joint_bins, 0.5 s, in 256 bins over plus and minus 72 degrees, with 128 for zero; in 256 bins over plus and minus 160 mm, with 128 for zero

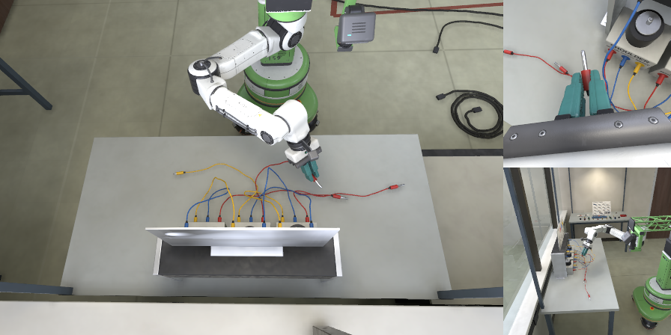R joints 53 98 -77 100 -88 67 13, 877 66 233, 46 34 -82, 59 -81 -1, 13. Torso joints 295. Base. Camera 1250 -87 1181, -39 -4 -92, 0 100 -4

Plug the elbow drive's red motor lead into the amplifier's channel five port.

139 131 126 114 119 131 144 0 128 128 128 128
